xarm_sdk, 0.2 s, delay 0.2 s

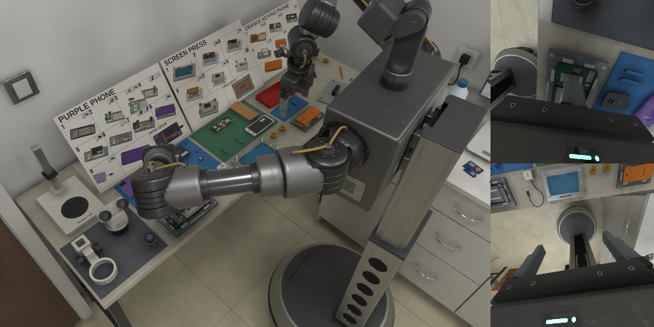R 314 -9 1153, 0 0 -100, 0 -100 0, 110. L 477 391 849, 0 0 -100, 100 -9 0, 0. Base. Camera -163 841 1967, 41 -52 -75, -78 -62 0
right.set_servo_cartesian([313.6, -9.5, 1153.4, -179.9, -0.1, 0.0])
right.set_gripper_position(850)
left.set_servo_cartesian([477.2, 390.7, 849.1, 179.9, 0.0, 84.7])
left.set_gripper_position(0)
base.move(0.0, 0.0, 0.0)

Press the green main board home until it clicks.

right.set_servo_cartesian([316.5, -7.8, 1153.2, -180.0, 0.0, 0.0])
left.set_servo_cartesian([485.3, 372.0, 866.5, 180.0, 0.1, 84.7])
left.set_gripper_position(185)
